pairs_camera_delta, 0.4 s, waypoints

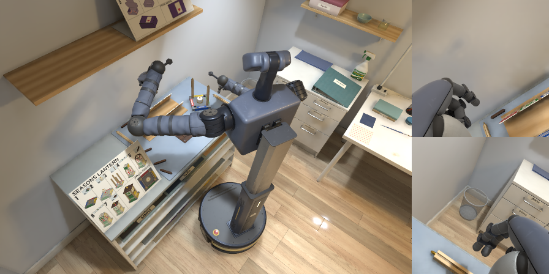R 110 -340 1893, -23 49 84, 55 -65 53, 38, tips 15 20 124, 23 73 126, 7 73 125, -10 40 66, -21 39 60. L -314 -279 1467, -4 61 79, 79 51 -35, 54, tips 15 1 124, 15 -94 125, 6 -43 75, -10 -40 66, -21 -39 60. Base. Camera 1415, 4 -61 -79

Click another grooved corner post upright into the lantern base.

R: position x=+23 y=+40 z=+50 rotation rx=-8.1 ry=+12.5 rz=-0.8 grip=+1 thumb thumb_x=+0 thumb_y=+0 thumb_z=+0 index index_x=+0 index_y=+0 index_z=+0 middle middle_x=+0 middle_y=+0 middle_z=+0 ring ring_x=+0 ring_y=+0 ring_z=+0 little little_x=+0 little_y=+0 little_z=+0 | L: position x=+0 y=+0 z=+0 grip=-1 thumb thumb_x=+0 thumb_y=+0 thumb_z=+0 index index_x=+0 index_y=+0 index_z=+0 middle middle_x=+0 middle_y=+0 middle_z=-1 ring ring_x=+0 ring_y=+0 ring_z=+0 little little_x=+0 little_y=+0 little_z=+0 | base forward=+0 left=+0 turn_left=+0.0
